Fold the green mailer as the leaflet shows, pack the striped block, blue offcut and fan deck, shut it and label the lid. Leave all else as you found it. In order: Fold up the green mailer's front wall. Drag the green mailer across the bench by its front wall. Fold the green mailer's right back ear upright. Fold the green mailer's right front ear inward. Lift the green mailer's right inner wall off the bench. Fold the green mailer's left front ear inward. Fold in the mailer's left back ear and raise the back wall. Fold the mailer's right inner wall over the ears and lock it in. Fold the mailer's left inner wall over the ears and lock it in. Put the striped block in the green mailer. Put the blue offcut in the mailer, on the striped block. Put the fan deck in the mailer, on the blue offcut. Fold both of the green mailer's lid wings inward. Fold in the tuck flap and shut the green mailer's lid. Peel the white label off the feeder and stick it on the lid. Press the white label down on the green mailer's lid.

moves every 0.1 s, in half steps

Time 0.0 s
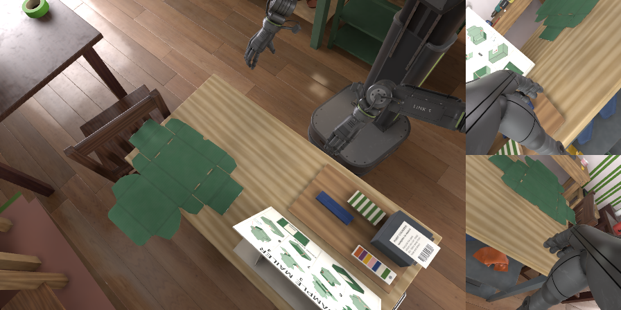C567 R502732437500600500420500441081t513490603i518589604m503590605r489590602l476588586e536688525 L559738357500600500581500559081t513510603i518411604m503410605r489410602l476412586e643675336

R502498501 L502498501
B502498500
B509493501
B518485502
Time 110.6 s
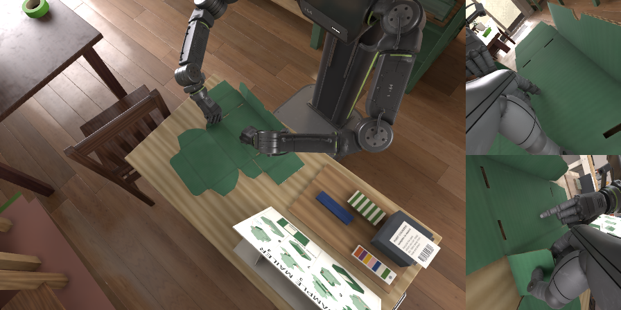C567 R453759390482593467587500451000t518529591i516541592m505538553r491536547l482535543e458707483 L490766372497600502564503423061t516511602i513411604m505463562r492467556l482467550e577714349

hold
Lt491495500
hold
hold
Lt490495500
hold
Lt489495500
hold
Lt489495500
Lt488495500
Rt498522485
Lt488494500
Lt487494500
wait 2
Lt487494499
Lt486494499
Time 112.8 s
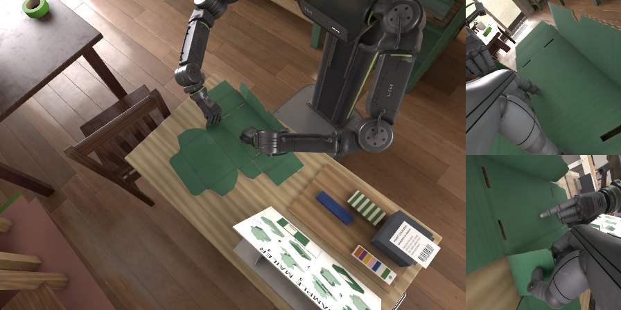C567 R453759390482593467587500451000t518529591i516541592m505538553r491536547l482535543e458707483 L490766372498600502565503424061t513510602i513411604m505463562r492467556l482467550e577714349

hold
Rt498513493i503488491 L500484500
Rt499501499i500498499 L498466499501502502500
Rt500499500i500501500 L493464504498490506500t491494500
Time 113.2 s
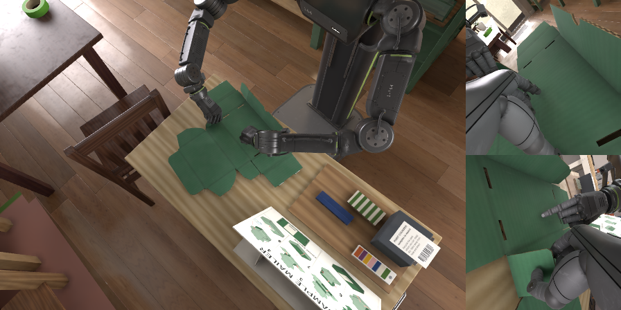C567 R453759389482593467587500451000t519528591i516541592m505538553r491536547l482535543e458707483 L490764371497600503565504424060t506510602i513411604m505463562r492467556l482467550e578714348

Rt500499500i500501500 L489476511492472508500t496495500
Rt500498500i500501500 L486494523480448511500t504500501
Rt500497500i500502500 L482500535472428511500t510504502
R499502502502504499500t498493501i498511500m500500502r500500501l500500501 L478500550468416512500t510504501
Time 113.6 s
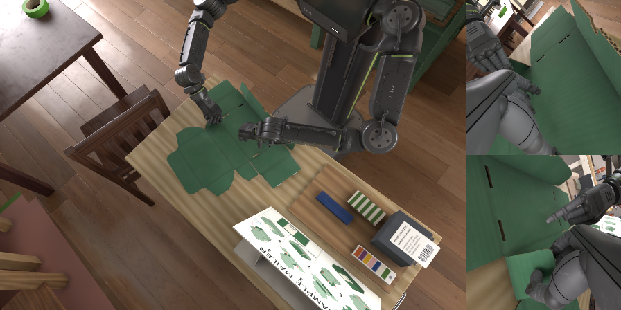C567 R453759389482593467588500452002t519526591i516543593m505538553r491536547l482535543e458707483 L488762373494600495578501437057t504506603i513411604m505463562r492467556l482467550e581714348

R498502501505510497500t497495500i498511499m500499507r500498505l500498504 L476498560466414512500t506503500
R492504500507518496500t497499499i499508499m500499506r500499503l500499503 L476496558471424509500
R487506501512526493500t498503499i500502499m500499510r500499505l501498504 L477498546476442506500t501501500
R484510500515536490500m500500509r500499504l501499503 L483504524485464502500
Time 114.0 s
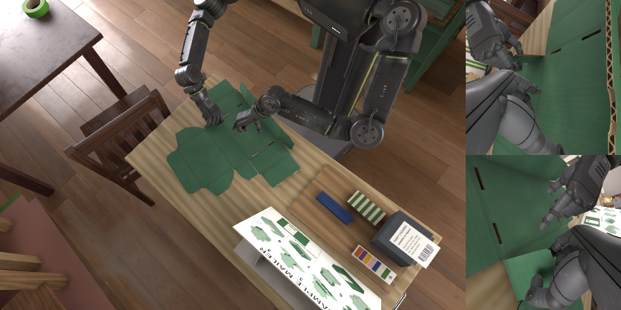C567 R452759389482594472583500445010t515523591i515554592m505537558r491535551l481534547e458707483 L484761382497596473599498483061t512510603i513411604m505463562r492467556l482467550e575723357

R480512499518544486500 L488512507
R480510499517552484500m500500505r500500502 L492516498
R481508501517552484500l500500501 L497518497
R487504503512538487500r500500501 L501518498
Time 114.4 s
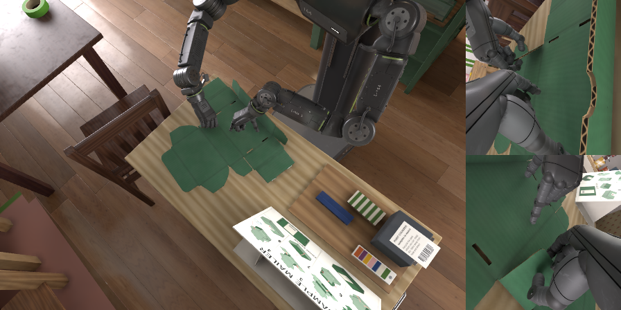C567 R449761390485598487565500424008t515525591i515554592m505537566r491534555l482533549e458706482 L482764383499595469600498491061t513510603i513411604m505463562r492467556l482467550e572725360

R493502502m500501501 L502518501
Rm500501500 L502520501
R502500501500502500500m499501499 L502520501
Li501501501
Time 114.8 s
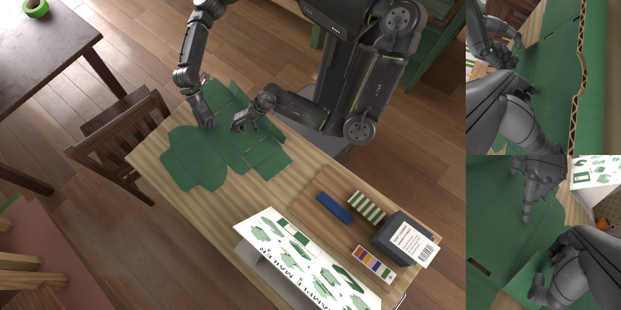C567 R448762390487599491558500418009t515525591i515554592m505537566r491534555l482533550e458706481 L482766383498595469600499490062t511511603i511410603m505463562r492467556l482467550e573726361

Rm500500499 Li502501501
Ri500499500 L501516496t503500500
Rm500500499 Li504502501
Rm500500499 Li505501501
Rm500499498 Lt504499501i505501501
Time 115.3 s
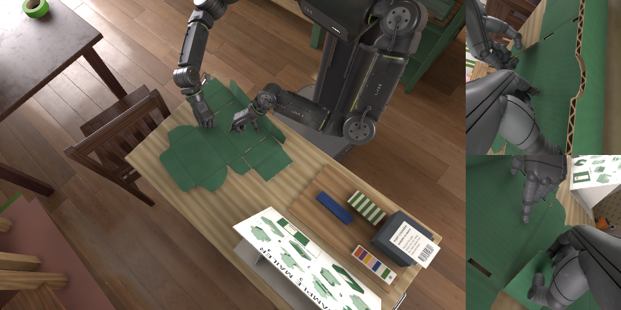C567 R448762390487599491557500418009t515525591i515554592m505538564r491534555l482533550e458706481 L481766383498595469600499490062t511512602i510411603m505463562r492467556l482467550e573726361

Lt504498501i505501501
Rm500499498 Lt505498501i506501501
Lt505497501
Li506501501
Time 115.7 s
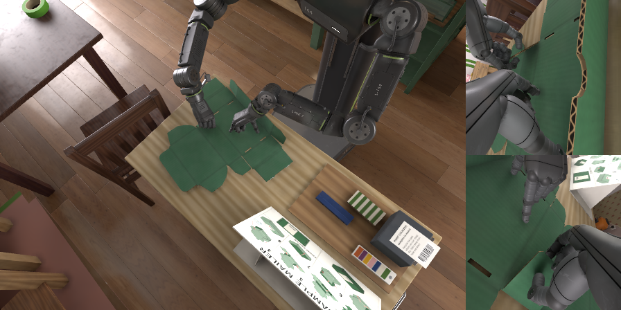C567 R448762390487599491557500418008t515525591i515553592m505536562r491534555l482533550e458706481 L481766383497595469600500491062t512512603i512411604m505463562r492467556l482467550e573726361

Lt505497501i506501501
Li506501501
Lt505496501
Li506501501
Lt505496501
Li506502501
Lt505496500
R496500501
R477500508m500500501 Lt506496501
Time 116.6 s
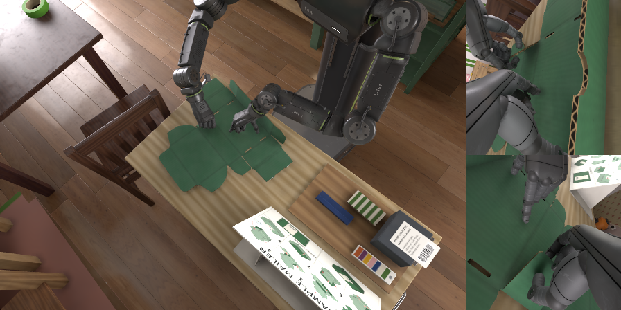C567 R448762390487599491557500418008t515525591i515553592m505536562r491534555l482533550e458706481 L481766383498595469600499491062t512511602i512411603m505463562r492467556l482467550e573726361

R461498514 Lt506496501i506502501
R454498519500502500500 Lt502495501
R456500517 Lt506496501i506502501
R460506516502502501500 Lt503496501i506503501
